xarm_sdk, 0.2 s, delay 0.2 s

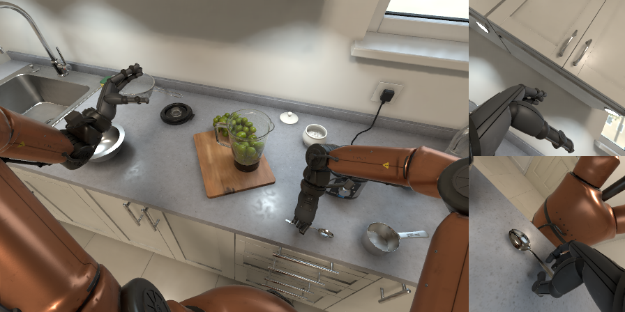R 406 -82 12, 12 -2 -99, -98 14 -12, 11, tips 14 23 90, 14 57 92, 5 36 62, -8 34 56. L 463 383 351, 57 -81 13, -74 -58 -34, 81, tips 13 10 103, 18 -89 104, 3 -89 105, -11 -90 102. Camera 55 23 659, 63 19 -76, 29 -96 0
right.set_servo_cartesian([406.3, -81.5, 12.5, -173.1, -0.2, -98.1])
right.set_gripper_position(115)
right.move_thumb(14.3, 23.1, 90.5)
right.move_index(14.2, 56.8, 91.5)
right.move_middle(5.5, 36.3, 62.3)
right.move_ring(-8.4, 33.8, 55.5)
left.set_servo_cartesian([462.9, 383.3, 350.7, -68.3, -68.6, -165.0])
left.set_gripper_position(850)
left.move_thumb(12.6, 10.3, 103.3)
left.move_index(17.8, -89.0, 104.3)
left.move_middle(3.3, -89.5, 105.3)
left.move_ring(-10.6, -90.1, 102.1)

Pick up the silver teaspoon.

right.set_servo_cartesian([396.2, -77.3, 8.6, -173.0, -0.2, -96.1])
right.set_gripper_position(111)
right.move_thumb(14.3, 23.5, 90.0)
right.move_index(14.8, 53.4, 91.0)
right.move_middle(5.5, 37.3, 62.3)
right.move_ring(-8.4, 34.3, 55.9)
left.set_servo_cartesian([462.8, 383.1, 350.7, -68.4, -68.5, -165.0])
